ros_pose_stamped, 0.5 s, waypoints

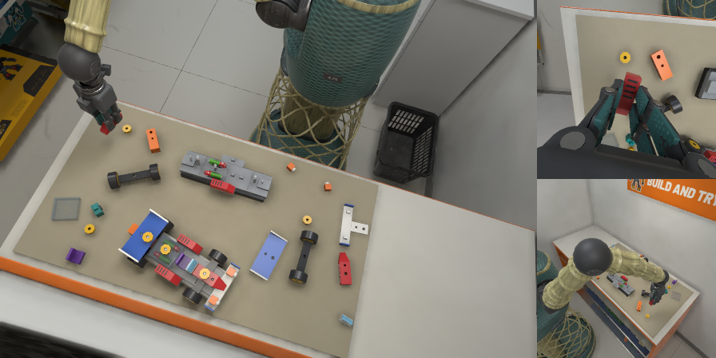R 556 -583 165, 0 -1 -100, 24 97 -1, 21. Base. Camera 1020 -96 1083, -42 -1 -91, -26 96 11
pose: {position: {x: 0.5555, y: -0.5826, z: 0.1648}, orientation: {x: -0.121, y: -0.993, z: 0.003, w: 0.002}}
gripper: {position: 0.0212}
base: {forward: 0.0000, left: 0.0000, turn_left: 0.000}

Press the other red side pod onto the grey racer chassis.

pose: {position: {x: 0.5428, y: -0.4769, z: 0.1709}, orientation: {x: 0.141, y: -0.990, z: -0.001, w: 0.004}}
gripper: {position: 0.0000}
